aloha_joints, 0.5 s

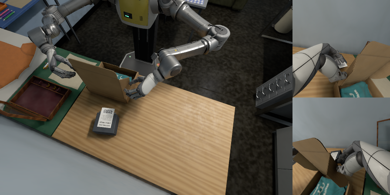R joints 58 55 -38 102 87 -48 60, 720 -108 222, -14 81 -57, 99 17 0, 10, tips 16 38 134, 25 64 136, 6 64 136, -11 64 132. L joints 60 75 -52 110 86 -30 71, 706 210 221, 3 -82 -57, -100 -3 -2, 32, tips 15 -27 134, 25 -75 135, 7 -75 135, -12 -76 131. Torso joints 583. Base. Camera 996 400 812, -40 -13 -90, -34 94 1
[1.039, 1.308, -0.907, 1.926, 1.507, -0.520, 1.244, 0.31, 0.015, -0.027, 0.134, 0.025, -0.075, 0.135, 0.007, -0.075, 0.135, -0.012, -0.076, 0.131, 1.009, 0.956, -0.657, 1.783, 1.515, -0.831, 1.054, 0.09, 0.016, 0.038, 0.134, 0.025, 0.064, 0.136, 0.006, 0.064, 0.136, -0.011, 0.064, 0.132, 0.583, 0.000, 0.000, 0.000]

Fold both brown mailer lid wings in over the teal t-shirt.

[1.053, 1.280, -0.913, 1.929, 1.475, -0.535, 1.264, 0.32, 0.015, -0.026, 0.134, 0.025, -0.074, 0.135, 0.006, -0.075, 0.135, -0.012, -0.075, 0.131, 1.009, 0.956, -0.656, 1.783, 1.515, -0.831, 1.054, 0.09, 0.016, 0.037, 0.135, 0.025, 0.064, 0.136, 0.006, 0.063, 0.135, -0.011, 0.064, 0.132, 0.583, 0.000, 0.000, 0.000]
